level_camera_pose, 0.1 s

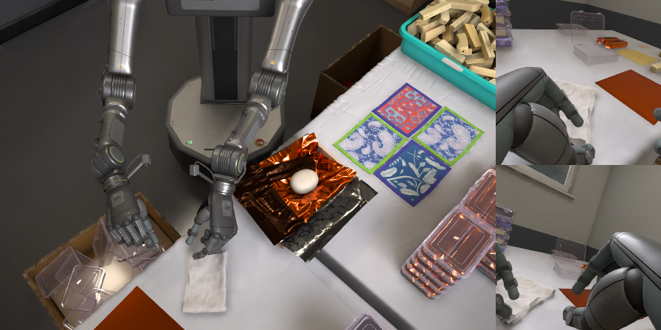R -217 1014 423, 48 70 -53, 10 -64 -76, 8, tips 18 37 148, 19 74 149, 7 52 88, -12 48 78, -25 46 71. L -117 1055 428, -59 71 -38, -46 8 88, 14, tips 18 -33 148, 18 -79 149, 8 -51 88, -12 -48 78, -25 -47 71. Camera 1842, 2 84 55, 100 -2 0
R446753356548570447510436424008t500500500i500500500m500500500r500500500l500500500 L471764357441571462454508588014t500500500i500500500m500500500r500500500l500500500

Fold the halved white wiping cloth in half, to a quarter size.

R446753356548570447510436424009t500499499i500501500m500500501r500500501l500500501 L475757359440570462452507588014l501500499
